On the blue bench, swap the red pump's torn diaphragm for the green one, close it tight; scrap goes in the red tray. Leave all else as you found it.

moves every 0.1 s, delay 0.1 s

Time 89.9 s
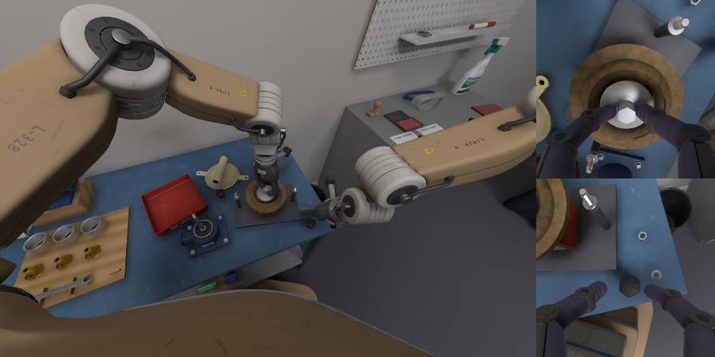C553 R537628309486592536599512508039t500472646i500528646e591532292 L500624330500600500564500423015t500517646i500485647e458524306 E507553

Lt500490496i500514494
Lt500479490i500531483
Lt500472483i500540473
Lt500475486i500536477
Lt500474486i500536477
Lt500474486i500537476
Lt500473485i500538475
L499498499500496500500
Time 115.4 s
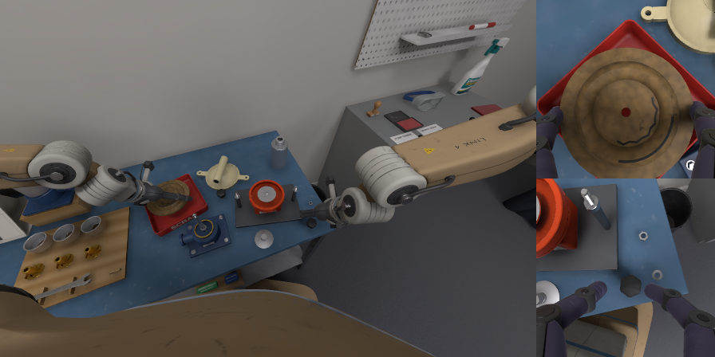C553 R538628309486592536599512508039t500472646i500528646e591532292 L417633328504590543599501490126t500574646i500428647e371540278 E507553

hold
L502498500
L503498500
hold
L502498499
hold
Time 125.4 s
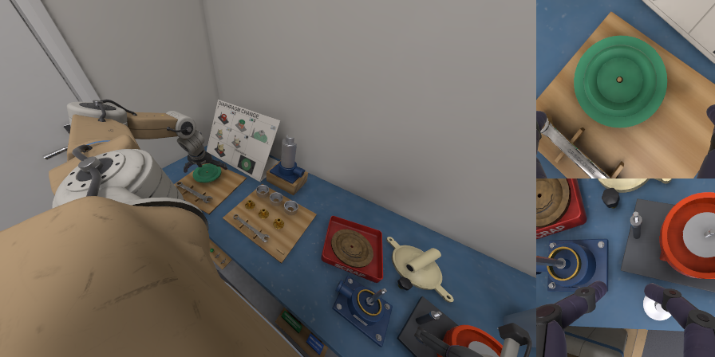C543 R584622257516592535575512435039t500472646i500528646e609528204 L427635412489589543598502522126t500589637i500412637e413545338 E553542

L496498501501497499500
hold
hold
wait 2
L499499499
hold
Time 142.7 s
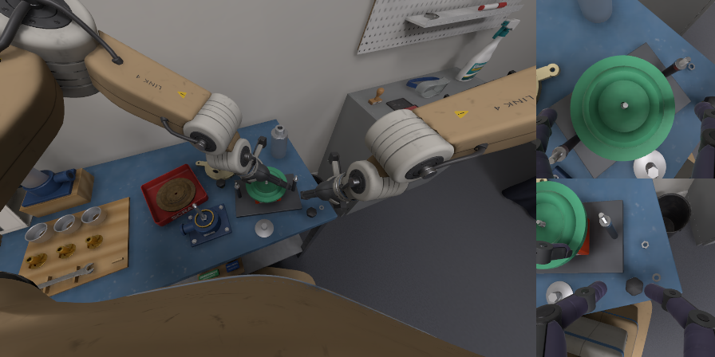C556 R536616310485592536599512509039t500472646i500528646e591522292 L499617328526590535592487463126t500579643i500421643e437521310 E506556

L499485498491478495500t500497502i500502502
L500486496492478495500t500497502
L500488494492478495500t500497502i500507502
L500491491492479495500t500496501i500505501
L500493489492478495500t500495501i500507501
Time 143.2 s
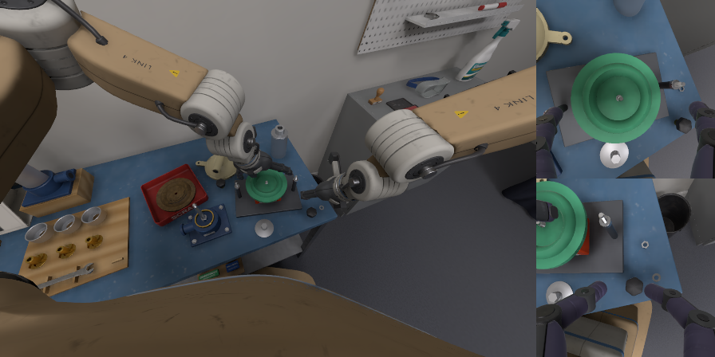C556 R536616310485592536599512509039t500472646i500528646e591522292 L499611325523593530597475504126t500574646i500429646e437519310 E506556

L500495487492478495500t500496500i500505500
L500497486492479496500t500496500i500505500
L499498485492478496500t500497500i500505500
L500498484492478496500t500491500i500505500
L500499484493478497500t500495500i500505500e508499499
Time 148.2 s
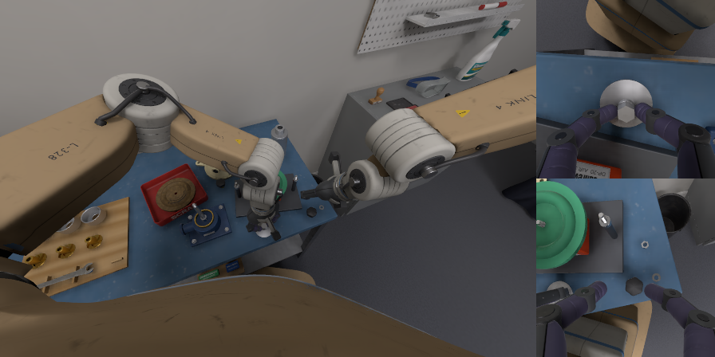C556 R536616310485592536599512509039t500472646i500528646e591521292 L498642298500600500411500455015t500516647i500484647e453545308 E506556

Lt500487494i500520491
Lt500475486i500536478
Lt500472483i500539473
Lt500476486i500536477
Lt500477487
Lt500476486i500538476
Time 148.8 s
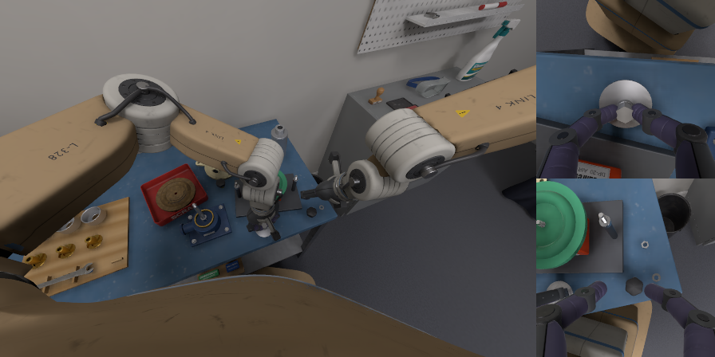C556 R536616310485592536599512509039t500472646i500528646e591521292 L498642298500600500411500455010t500513645i500486646e453545308 E506556

Lt500474485i500540474
L499497499t500473484i500541472
L499488499500499500500
L499476500500497500500
L499463500500495500500
L500454502500493500500e499460503
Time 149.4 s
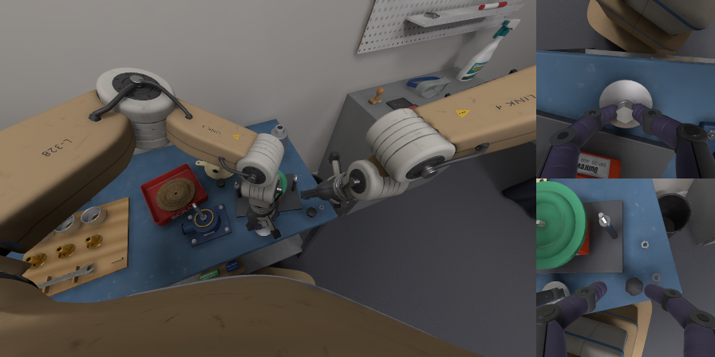C556 R536616310485592536599512509039t500472646i500528646e591521292 L498636298501600500412501452010t500513645i500486646e452540309 E506556

L501452511500491500500e497456500
L501457524500489501500e497462498
L502471539500489500500e498473497
L503486548500490500500e503485497
L502496550500492500500
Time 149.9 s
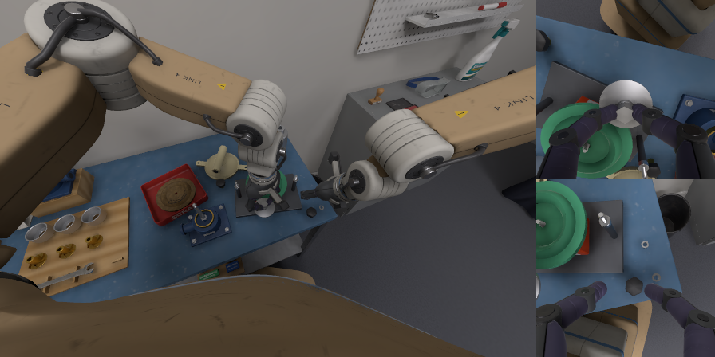C556 R536616310485592536599512509039t500472646i500528646e591522293 L499617310501600500422500438010t500513645i500486646e451523308 E506556

L502498546500492500500
L501500534500494500500i500542471
L501501521501496500500
L500501509
L499500502
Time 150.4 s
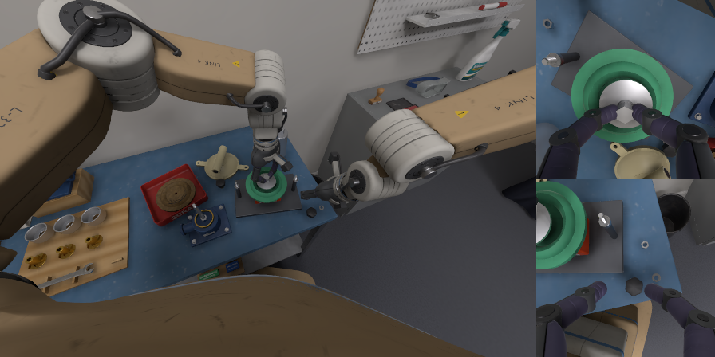C556 R536616310485592536599512509039t500472646i500528646e590522292 L500617328500600499429499430010t500513645i500486646e455525307 E506556

hold
hold
L498501499501500498500
L498504499502500497500
L498505498
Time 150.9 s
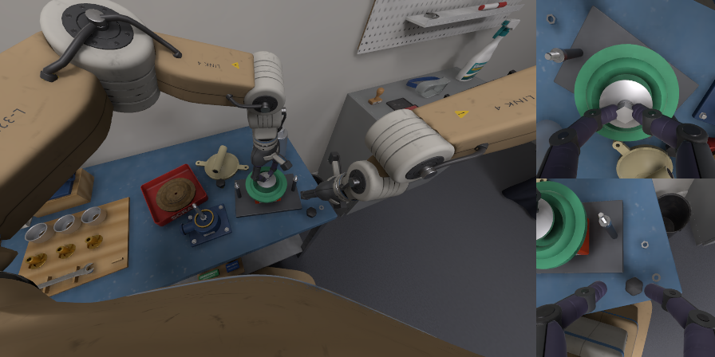C556 R536616310485592536599512509039t500472646i500528646e590522292 L500618329502600501429502430010t500513645i500486646e453526308 E506556

L499505498
L499505499
L499505499
hold
hold
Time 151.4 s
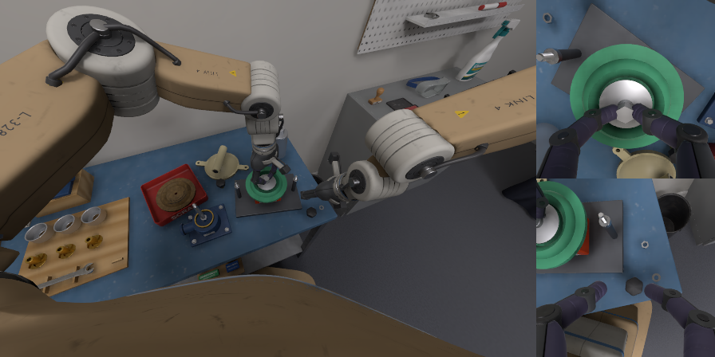C556 R536616310485592536599512509039t500472646i500528646e590522293 L500621329503600502429503430010t500513645i500487646e453528308 E506556

L499500499500522500500i500542470
L499500499500544500500
L499499500500555500500e507487496
L499499500500557500500t500472483i500543468
L499499499500555500500t500471483i500544468e507495497
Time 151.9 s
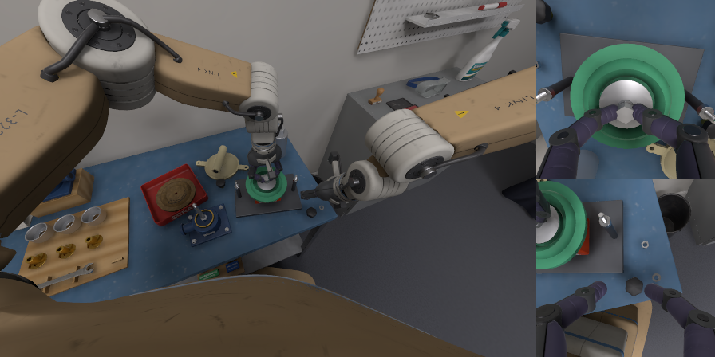C556 R536616310485592536599512509039t500472646i500528646e591522293 L500621329503600499402503481010t500513645i500487646e454525307 E506556

L499499499500555500500t500471482i500544467e504501499
L499499499501556500500e504503499
L499499499501556500500e505506499
L500499499500556500500e506506499
L500499499500556500500t500470482i500545466
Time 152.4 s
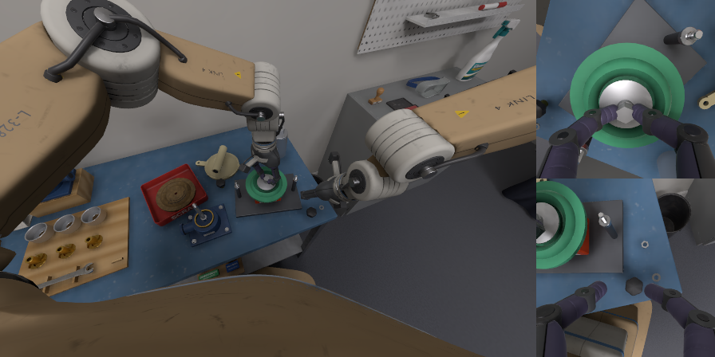C556 R536616310485592536599512509039t500472646i500528646e591522292 L500622329502600497430503571010t500513645i500487646e456524306 E506556

L500499499501556500500e509502496
L500499499501555500500e505505499
L500499499500556500500e505504499
L500499499500556500500e506502498
L500499498501556500500e505503498
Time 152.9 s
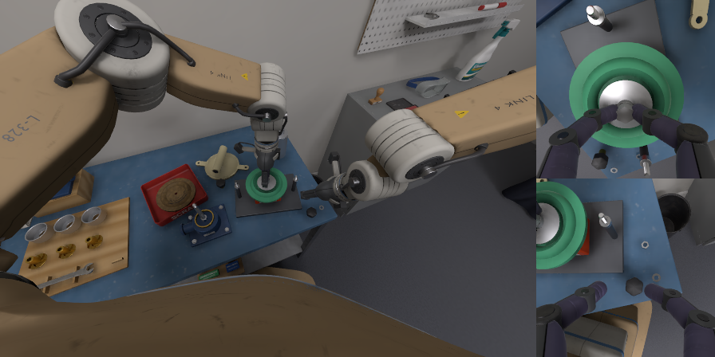C556 R536616310485592536599512509039t500472646i500528646e591522292 L500621329498600497532503595010t500513645i500487646e459525305 E506556

L500499498501555500500e502503500
L499499498500555500500e501502500
L499499498500556500500e502501499
L499499498500556500500e502501499
L499499498501555500500e500501500
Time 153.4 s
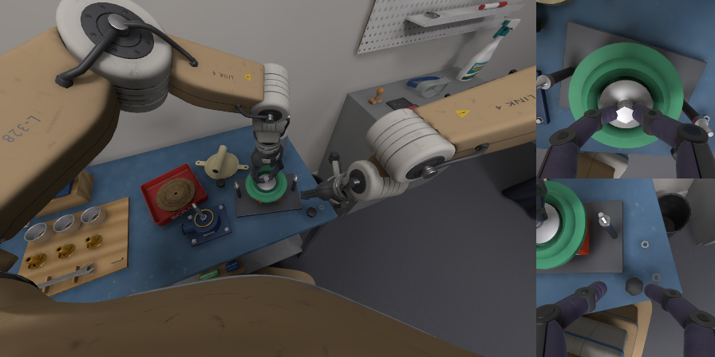C556 R536616310485592536599512509039t500472646i500528646e590522292 L500621329497600500594503535010t500513645i500487646e459525305 E506556

L499499498501556500500
L499499498500555500500e497498501
L499499498500555500500e496502502
L499499498500555500500
L499499499500555500500
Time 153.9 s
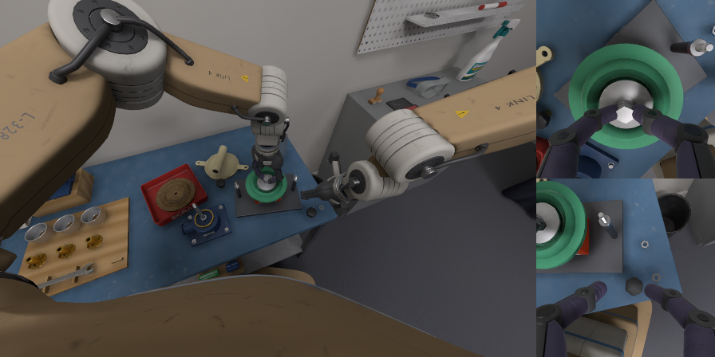C556 R536616310485592536599512510039t500472646i500528646e590522292 L500622329498600503581503441010t500513645i500487646e458524305 E506556

L498499499500553500500t500477488i500537476
L498499499500533500500t500492497i500514494
Lt500501500i500499500
L499500499500502500500t500503500i500497500
Lt500504500i500496500
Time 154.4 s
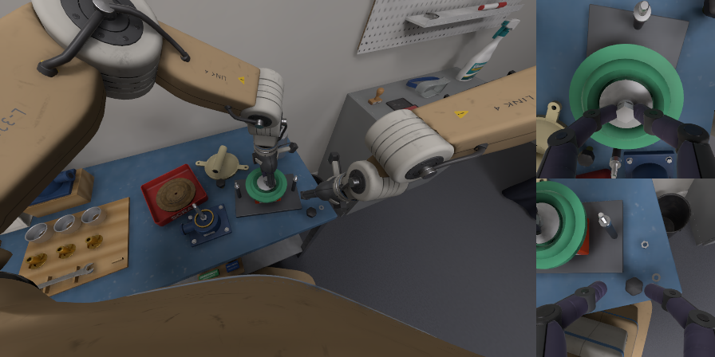C556 R536616310485592536599512509039t500472646i500528646e590522292 L500622329500600503533503406015t500516645i500484646e458520305 E506556

L499499499t500506500i500494500
Lt500506500
Lt500503501
L499499499500496500500
L499499499500478500500
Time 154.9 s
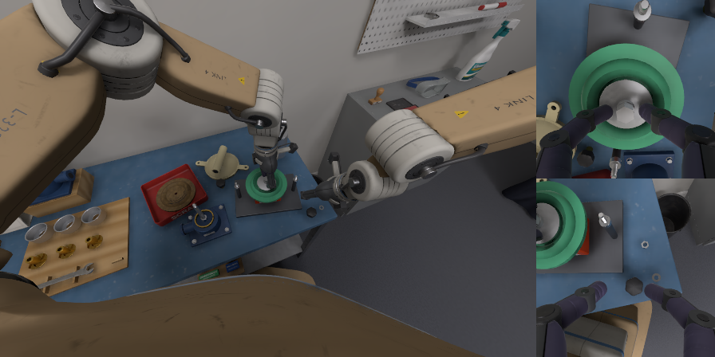C556 R536616310485592536599512509039t500472646i500528646e591522292 L500622329500600503535503406027t500522646i500479646e458521305 E506556

L499499499500458500500
L499498499500446499500
L499498499500443500500
L500499498500444500500
L500499498500443500500
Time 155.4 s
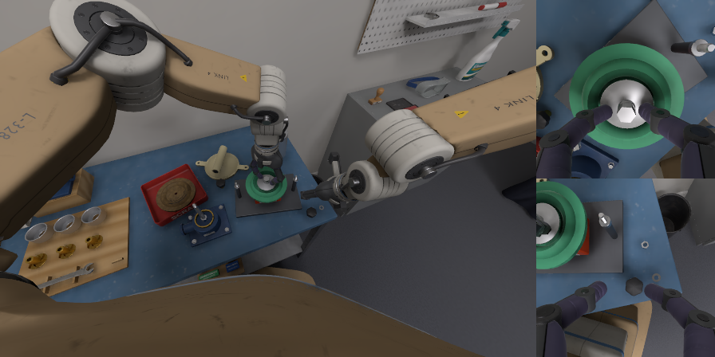C556 R536616310485592536599512509039t500472646i500528646e591522292 L500622329498600502595503468027t500522646i500478646e458526306 E506556

L499499499500444500500
L498499499500443500500
L499499499500444500500e502511500
L499499499500444500500e503503500
L499499498500445500500
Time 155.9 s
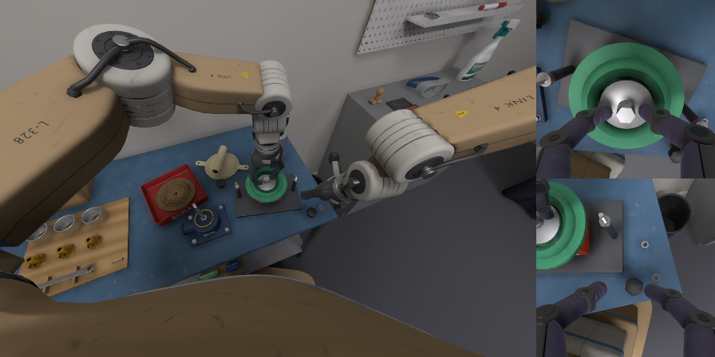C556 R536616310485592536599512509039t500472646i500528646e591522292 L500622329497600499578503563027t500522646i500478646e458531307 E506556

L499498499500443500500e501500500
L499499499500444500500e501500500
L499498499500444500500
L499499499500445500500e498504501
L498499499500444500500e497501501
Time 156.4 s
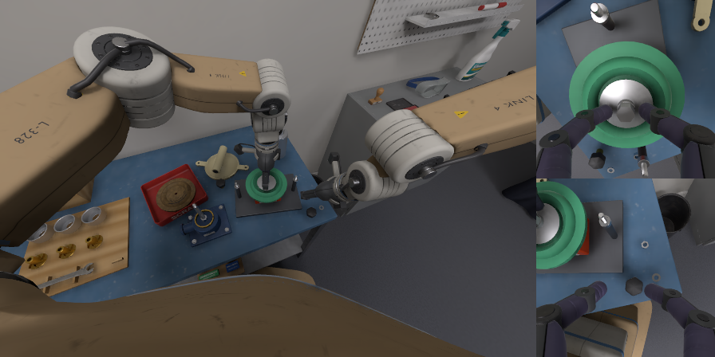C556 R536616310485592536599512509039t500472646i500528646e591522292 L500622329500600497489503599027t500522646i500478646e456532307 E506556

L498499498500443500500e496498500
L499498498500443500500
L499499499500444500500e497502500
L499499499500443500500
L499499498500444499500e495501502
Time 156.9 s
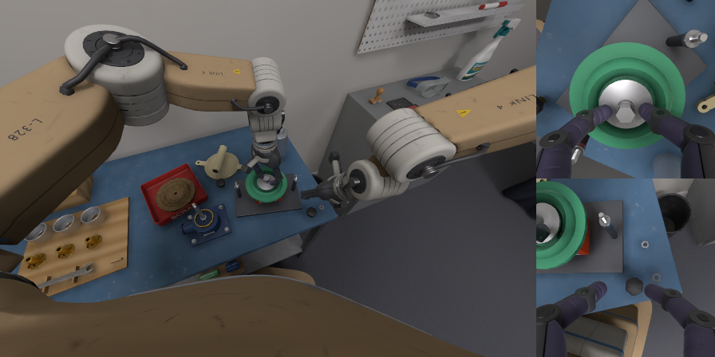C556 R536615310485592536599512509039t500472646i500528646e591521292 L500621329502600498415502552027t500522646i500478646e454531308 E506556

L499498498500444499500e496498502
L499498499500443500500
L499500498500444500500e500503501
L499499498500444499500e499498501
L499498499500448500500e501497500
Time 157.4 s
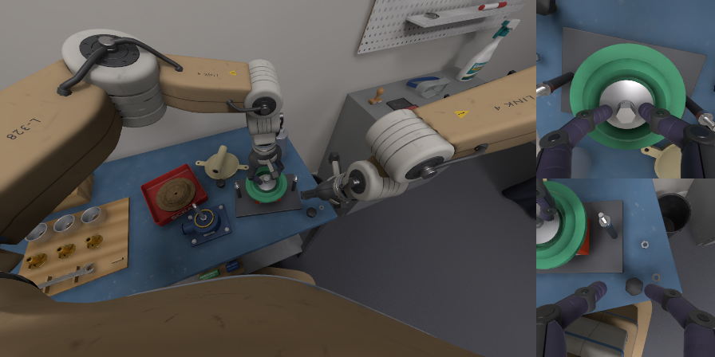C556 R536617310485592536599512509039t500472646i500528646e591522292 L500622329503600501416503446027t500522646i500478646e452533309 E506556

L499498499500467500500
L499499498500487500500
hold
Lt500495500i500505501
Li500510501
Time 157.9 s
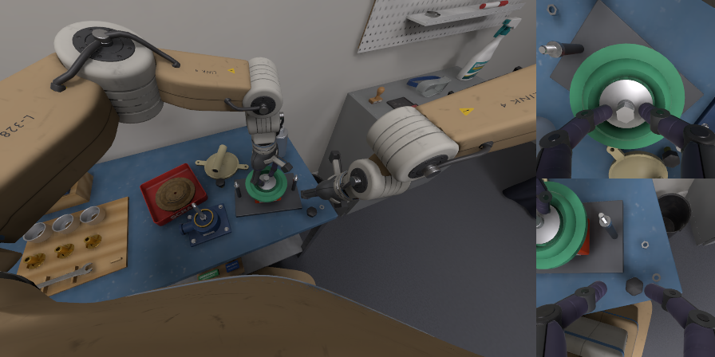C556 R536615310485592536599512509039t500472646i500528646e591521292 L500621329503600502435503424025t500521646i500479646e452531308 E506556

L499499499t500495500i500506500
Lt500495500i500506500
Lt500497499i500506498
Lt500485493i500524489
Lt500475486i500537476
Lt500474486i500539475
Li500538476
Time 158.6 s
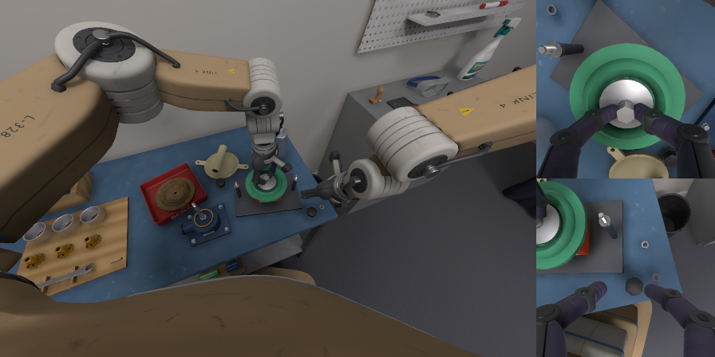C556 R536615310485592536599512509039t500472646i500528646e591521292 L500621329503600502435503424010t500514645i500487646e452531308 E506556

Lt500473485i500540474
hold
L499498499500504500500
L499498499500522500500
L499498499500542500500
L499498499500553500500
L499498499500556500500
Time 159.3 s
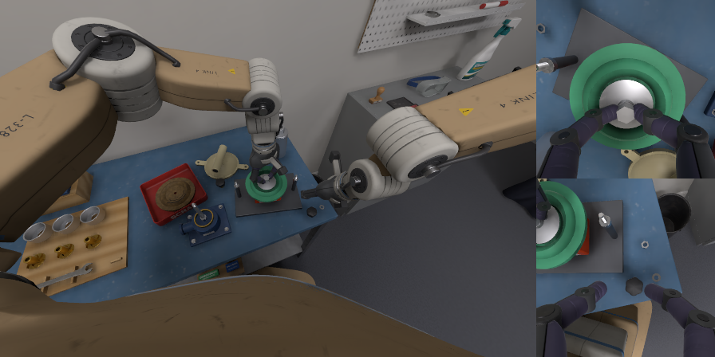C556 R536615310485592536599512509039t500472646i500528646e591521292 L500621329503600501415503447010t500514645i500487646e452530308 E506556

L499498499500555500500e508487496
L499498499500555500500
L499498499501556500500
L499498499501556500500
L499498499500556500500e508500497
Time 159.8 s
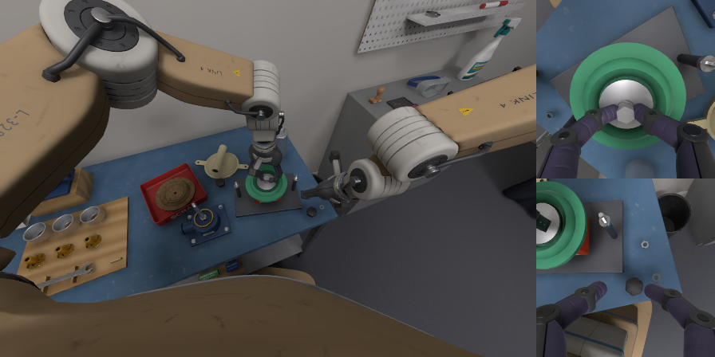C556 R536615310485592536599512509039t500472646i500528646e591521292 L500621329502600498409503542010t500514645i500487646e456524306 E506556

L500498499500556500500e506506499
L499498498500555500500e505506499
L499498498501556500500e504503499
L499498498501555500500e505502498
L499498498500555500500e507501497
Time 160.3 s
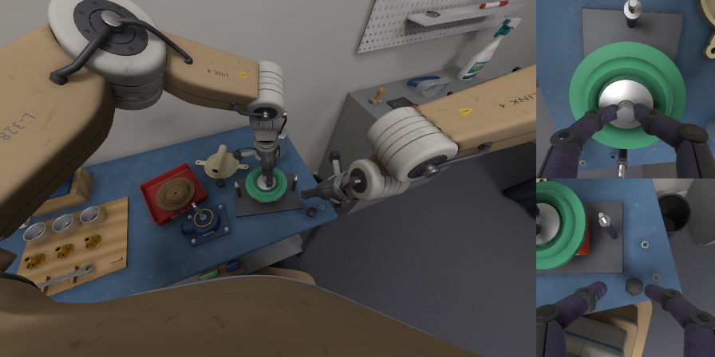C556 R536615310485592536599512509039t500472646i500528646e591521292 L500621329499600497496503600010t500514645i500487646e458524305 E506556

L499498498500555500500i500539475e505501498
L499498498500556500500e502502500
L499498498501556500500e501502500
L499498498500556500500e501501500
L499498498500557500500
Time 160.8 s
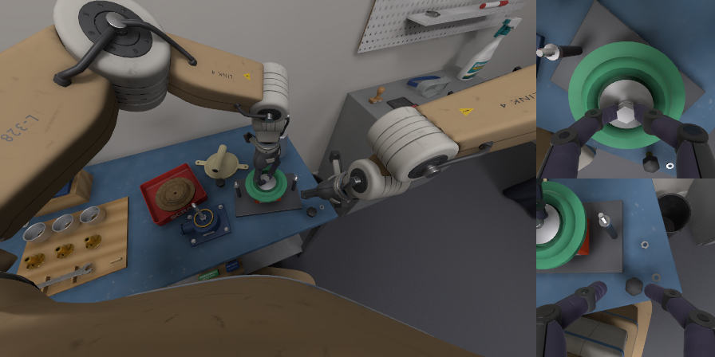C556 R536615310485592536599512509039t500472646i500528646e591521292 L500621329497600499581503559010t500514645i500487646e459524305 E506556

L499498499500557500500e500499500
L499498499500556500500e498500501
L499498499500555500500e496501502
L499498499500555500500
L499498498500555500500e497499501
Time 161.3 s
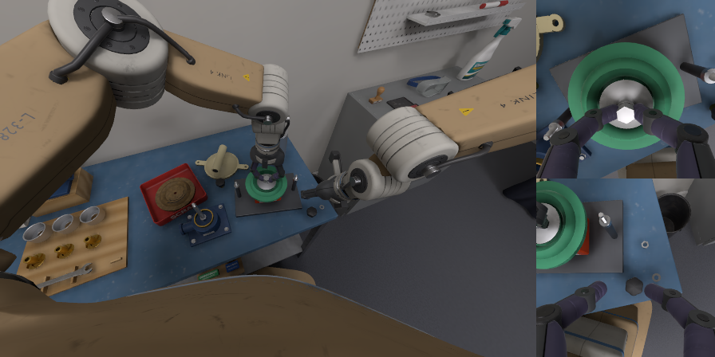C556 R536615310485592536599512509039t500472646i500528646e591521292 L500621329497600502596503472010t500514645i500487646e459523305 E506556

L499498499500555500500
L499498499500552499500t500480490i500531483
L499498499500533500500t500493497i500511496
L499498499500513500500t500501500i500499500
Lt500503500i500497500
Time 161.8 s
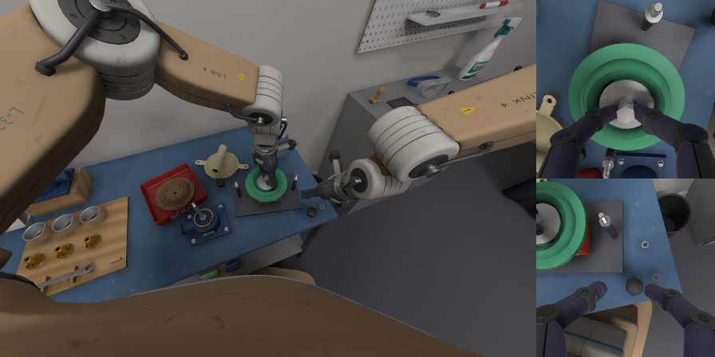C556 R536615310485592536599512509039t500472646i500528646e591521292 L500621329500600503539503408012t500515645i500486647e458520305 E506556

Lt500504500i500496500
Lt500507500i500493500
Lt500505500
Lt500502501i500497500
L499499498500497500500i500499500
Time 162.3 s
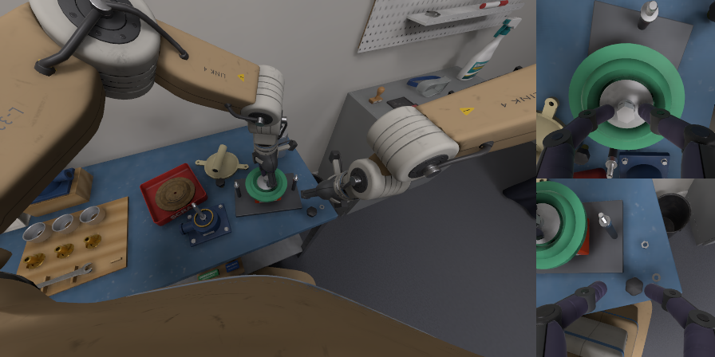C556 R536615310485592536599512509039t500472646i500528646e591521292 L500621329500600503539503408027t500522646i500479647e458520305 E506556

L499499498500478500500
L499499499500457500500
L499499499500446500500
L499499499500445500500
L499499499500444500500
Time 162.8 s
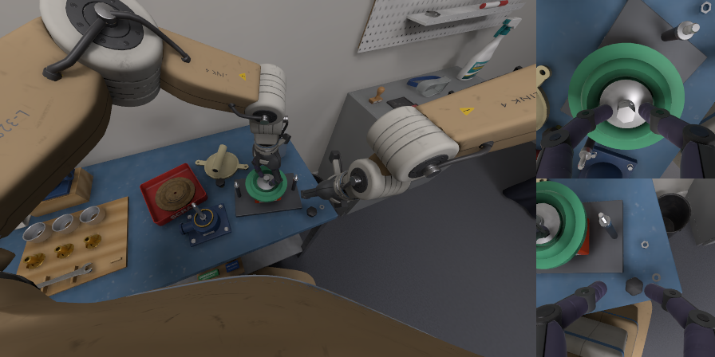C556 R536615310485592536599512509039t500472646i500528646e591521292 L500621329498600502584503446026t500522647i500479647e458525306 E506556

L499499499500443500500
L499499499500445500500
L499499498500444500500
L499499498500445500500e502506500
L499499499500444500500e503501500
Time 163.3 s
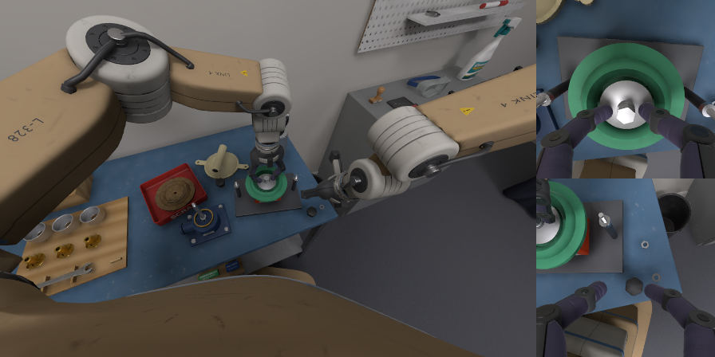C556 R536615310485592536599512509039t500472646i500528646e591521292 L500621329498600500594502533026t500522647i500479647e457530307 E506556

L499498499500444500500e502498499
L499499498500444500500
L499499499500445500500e499504500
L499499499500444500500e499502500
L499498499500443500500e499498501
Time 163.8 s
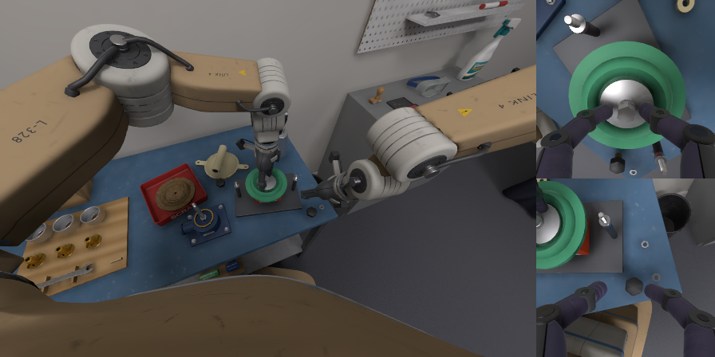C556 R536615310485592536599512510039t500472646i500528646e591521292 L500621329499600498513502599026t500522647i500479647e456531307 E506556

L499498498500444500500
L499499498499443500500e498502501
L498500499499443500500e497502501
L499498499500444500500e497500502
L499498499500444500500e496501503
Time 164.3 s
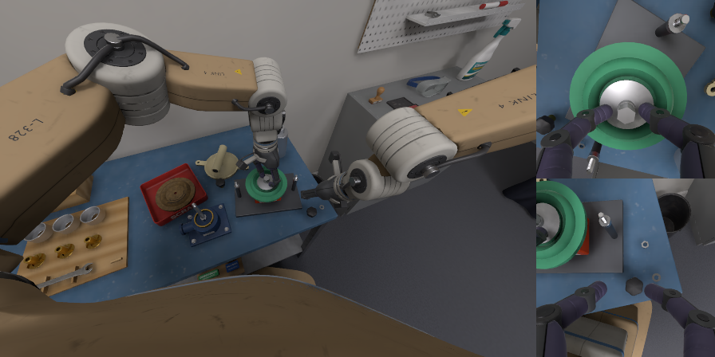C556 R536615310485592536599512509039t500472646i500528646e591521292 L500621329502600497423503564026t500522647i500479647e454531308 E506556

L499498498500443500500
L498499498500444500500e497503502
L499499498500444500500e499499500
L499499499500444500500e501497500
L499499498500444500500e501498500
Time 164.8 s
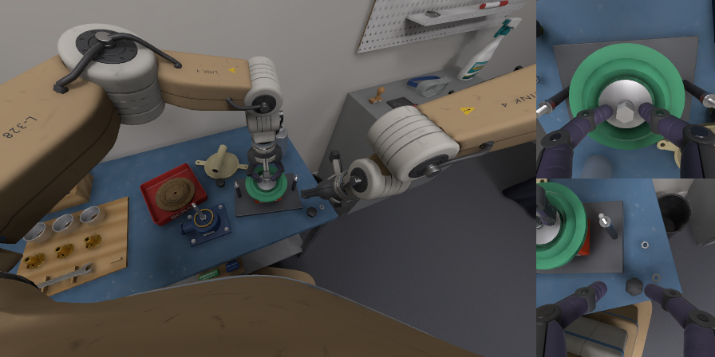C556 R536615310485592536599512509039t500472646i500528646e591521292 L500621329503600500402503478026t500522647i500479647e453531308 E506556

L499498499500448500500e501498501
L499499498500467499500
hold
hold
L499499499500500500500t500494500i500505500
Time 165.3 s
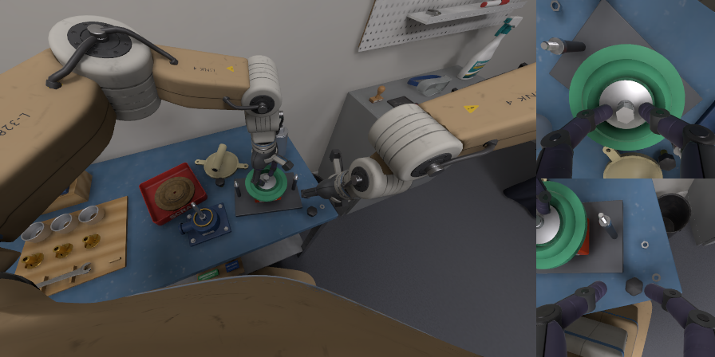C556 R536614310485592536599512510039t500472646i500528646e591520292 L500620329503600501440503420026t500522647i500479647e452530308 E506556

hold
Lt500494500i500506500
Lt500495500i500506500
Lt500498499i500501499
Lt500486494i500518492
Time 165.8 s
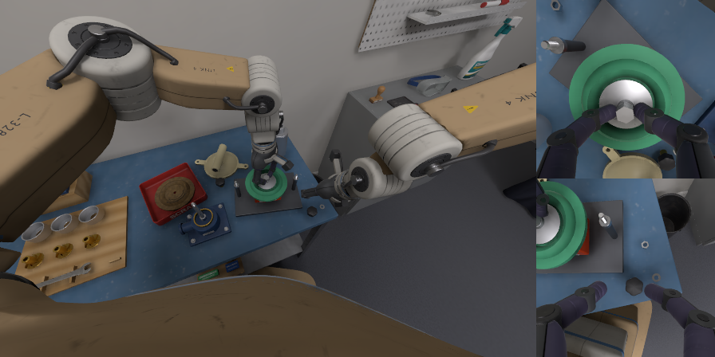C556 R536614310485592536599512509039t500472646i500528646e591520292 L500620329503600501440503420013t500515646i500485646e452530309 E506556

Lt500476487i500533481
Lt500472484i500539475
Lt500472483i500539474
Lt500471483i500540473
Li500541473
L500498499501504500500t500470482i500542471
L500498499501523500500
L500498499500543500500
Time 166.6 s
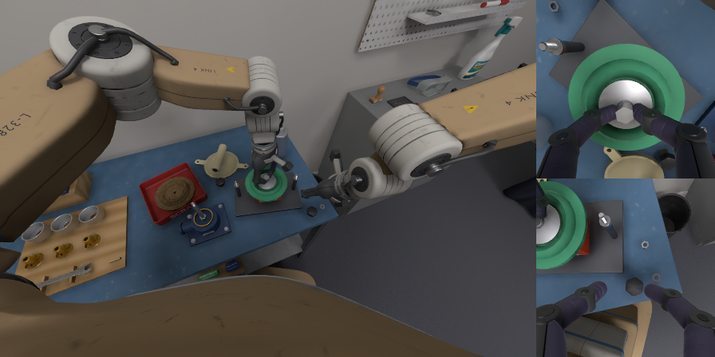C556 R536614310485592536599512509039t500472646i500528646e591520292 L500620329503600502436503423010t500513645i500486646e452530308 E506556

L500498499500554500500
L500498499500556500500e506488497
L500498499500557500500
L500498499500558500500
L500498499501556500500
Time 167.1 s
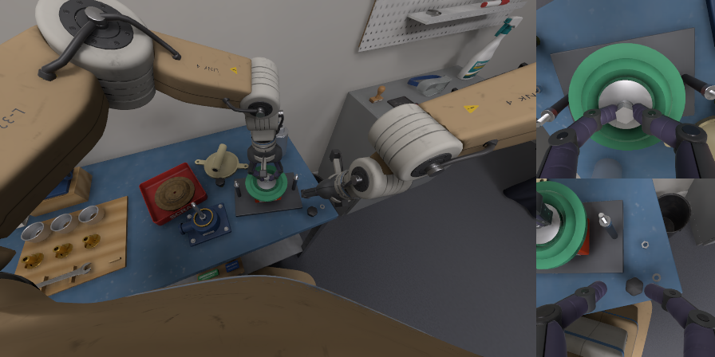C556 R536614310485592536599512509039t500472646i500528646e591520292 L500620329503600498401503510010t500513645i500486646e454525307 E506556

L500498499501555500500e507496497
L500498498500557500500e506500498
L500498498500556500500e505504499
L500498498500557500500
L500498498500556500500e505503499
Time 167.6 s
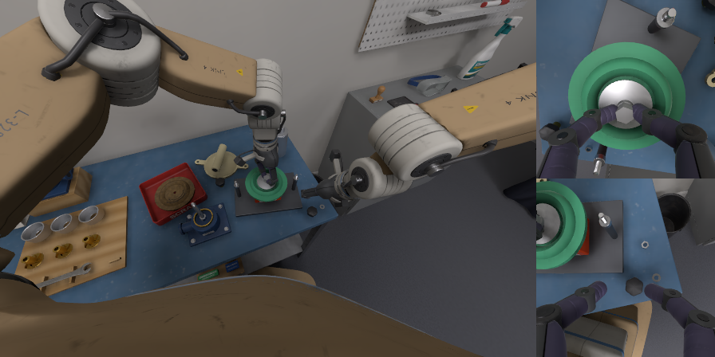C556 R536614310485592536599512509039t500472646i500528646e591520292 L500620329501600497455503589010t500513645i500486646e457523306 E506556

L500498498500556500500e505505499
L499498498500556500500e503505500
L499498498501556500500e505502498
L499498498501556500500e503502499
L499498498500557500500
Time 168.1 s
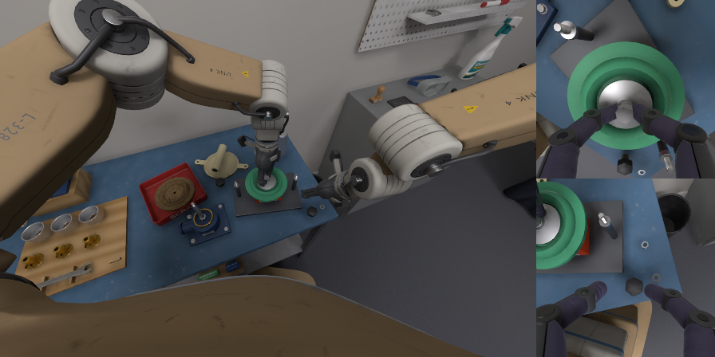C556 R536614310485592536599512509039t500472646i500528646e591520292 L500620329498600498551503586010t500513645i500486646e459524305 E506556

L499498498500556500500e502499499
L499498498500557500500e501502500
L498498498500555500500e499503501
L498498498500557500500e498500501
L498498498501557500500e499499500
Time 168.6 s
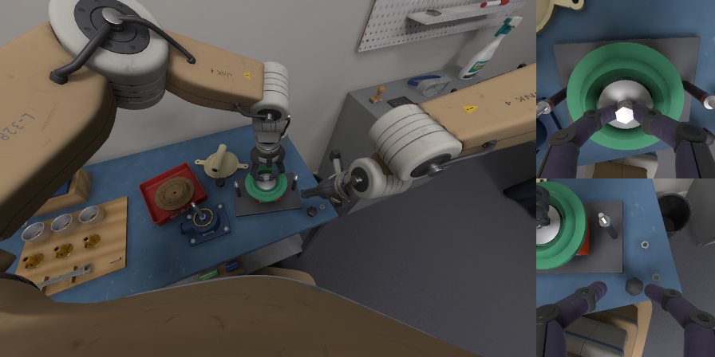C556 R536614310485592536599512509039t500472646i500528646e591520292 L500620329497600501600503502010t500513645i500486646e459524305 E506556

L498498498501556500500e497499501
L498498499500557500500
L498498499500555500500
L498498499500552500500t500477488i500533481
L498498499500535500500t500492497i500512495
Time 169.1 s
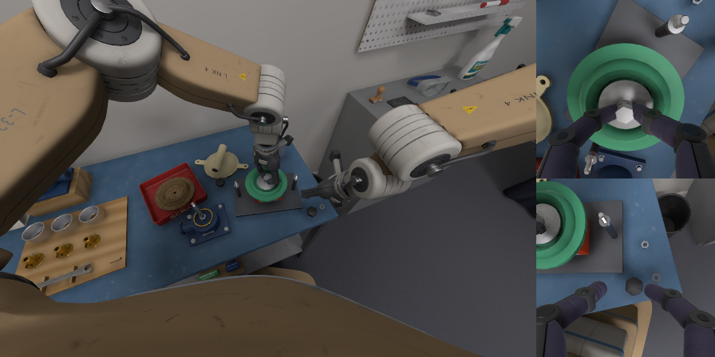C556 R536614310485592536599512509039t500472646i500528646e591520292 L500620329499600503556503417010t500513645i500486646e458521305 E506556

Lt500501500i500499500
L499499499500502500500t500503500i500497500
L499499499t500504500i500496500
Lt500506500i500494500
Lt500506500
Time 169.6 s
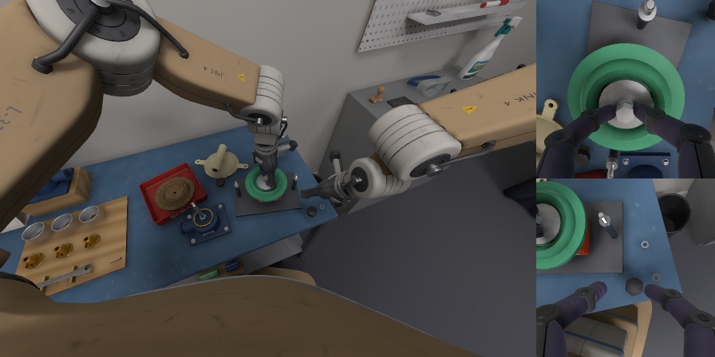C556 R536614310485592536599512509039t500472646i500528646e591520292 L500620329500600503537503407019t500518646i500482646e459519304 E506556

Lt500503500i500497500
L499499499500496500500
L499499499500479500500
L499498499500460500500
L499498499500449500500
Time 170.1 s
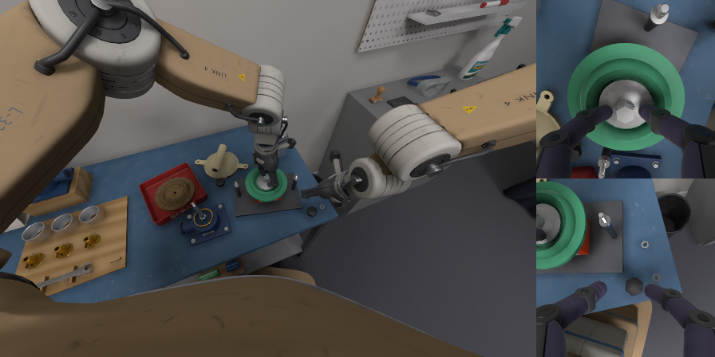C556 R536614310485592536599512509039t500472646i500528646e591520292 L500620329499600503554503416027t500522646i500478646e458520305 E506556

L500499499500446500500
L500499499500447500500
L499499499501448500500
L499499499501448500500
L499499498500446500500
